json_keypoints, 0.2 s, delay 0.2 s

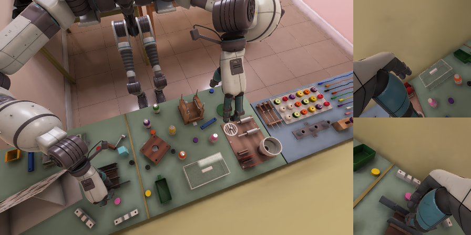R 868 -253 47, -1 0 -100, 100 6 -1, 13, tips 22 42 153, 30 75 155, 6 75 155. L 724 238 300, 0 0 -100, -100 0 0, 119, tips 22 14 152, 30 -130 154, 6 -130 154. Base. Camera 957 14 767, -41 12 -91, 27 96 0
{"right": {"points": [868.9, -253.4, 166.5, 851.4, -254.5, 46.7, 884.0, -252.4, 46.4], "thumb": [21.7, 41.7, 153.0], "index": [29.7, 74.9, 154.7], "middle": [6.0, 74.7, 154.6]}, "left": {"points": [724.1, 237.8, 420.4, 654.6, 237.8, 300.4, 793.6, 237.8, 300.4], "thumb": [21.6, 13.6, 151.9], "index": [29.9, -129.6, 153.6], "middle": [5.8, -130.1, 154.5]}, "base": [0.0, 0.0, 0.000]}

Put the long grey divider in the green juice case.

{"right": {"points": [868.6, -252.9, 156.5, 857.7, -253.5, 36.6, 877.6, -252.2, 36.5], "thumb": [21.8, 47.9, 153.0], "index": [29.7, 66.0, 154.9], "middle": [6.0, 66.8, 154.7]}, "left": {"points": [723.7, 238.0, 420.3, 654.2, 238.0, 300.3, 793.2, 238.0, 300.3]}}
